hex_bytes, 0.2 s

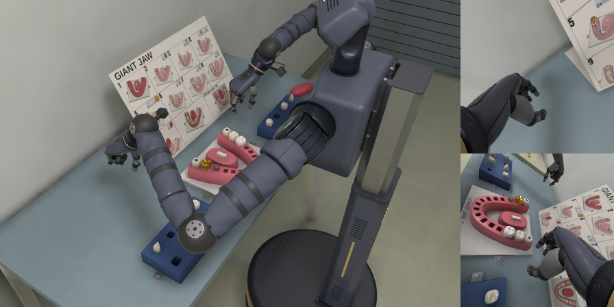R 48 888 1198, 0 100 0, -88 0 -48, 28, tips 14 17 124, 15 76 126, 6 44 73, -10 40 63, -21 39 58. L -301 892 921, 0 100 0, 87 0 -49, 20, tips 15 -22 124, 15 -71 125, 7 -43 74, -10 -40 66, -21 -39 60. Base. Camera 1020, 0 68 74, 100 -1 0

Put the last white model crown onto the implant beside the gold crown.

5C76988147F6805949B468008008008008008008008008008017FF81180380780E800800800800800800C99800800800800800800800800800800800800800800800800800800
